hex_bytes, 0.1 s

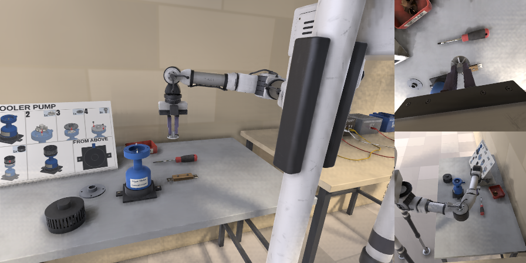R -91 272 848, 0 100 1, 97 0 23, 15. Base. Camera 441, 1 31 95, 100 -4 0

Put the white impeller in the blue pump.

6FB71878B8188017D4FEE800800800
